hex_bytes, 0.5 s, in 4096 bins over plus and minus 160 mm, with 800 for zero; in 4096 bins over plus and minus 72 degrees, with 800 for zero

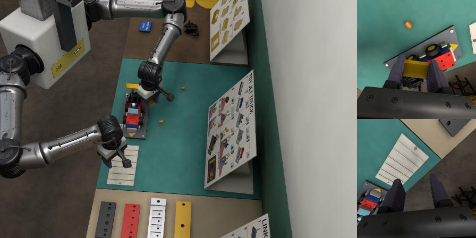R -173 1246 818, 0 100 0, -68 0 -74, 47. L -53 1269 1117, 1 100 0, -70 1 -71, 41. Base. Camera 2194, 4 78 63, 100 -5 0

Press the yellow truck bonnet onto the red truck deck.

8008008008008008007F5779AD086C7FA7FCC05ADA800800800
